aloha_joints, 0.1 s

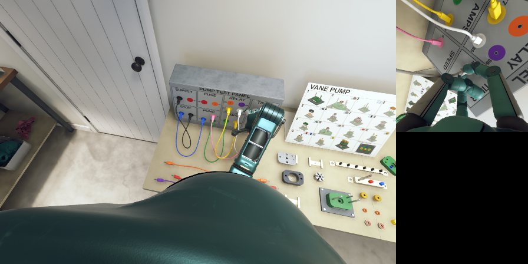R joints 12 19 98 4 -106 -17, 599 -64 1046, 78 9 -62, 62 7 78, 20, tips 0 29 106, 10 6 148, -13 7 150. Torso joints 836. Base. Head 18 61. Camera 90 21 1713, 47 16 -87, 32 -95 0
[0.206, 0.328, 1.708, 0.071, -1.847, -0.297, 0.14, 0.000, 0.029, 0.106, 0.010, 0.006, 0.148, -0.013, 0.007, 0.150, 0.836, 0.000, 0.000, 0.000, 0.321, 1.057]

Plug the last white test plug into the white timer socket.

[0.199, 0.353, 1.666, 0.069, -1.827, -0.291, 0.04, 0.000, 0.029, 0.106, -0.006, -0.004, 0.137, 0.005, -0.003, 0.138, 0.836, 0.000, 0.000, 0.000, 0.319, 1.056]
